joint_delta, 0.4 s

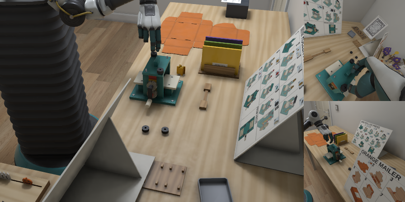R joints 35 -2 78 -41 -106 74, 523 -318 174, 1 0 -100, 6 -100 0, 31, tips 15 24 124, 24 70 125, 7 70 125, -10 40 66, -22 40 59. Torso joints 428. Base. Camera 521 -1348 720, -1 79 -61, 100 0 -1

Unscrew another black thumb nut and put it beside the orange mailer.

R507470464470485557501t500500500i500500500r500500500l500500500 B500500500
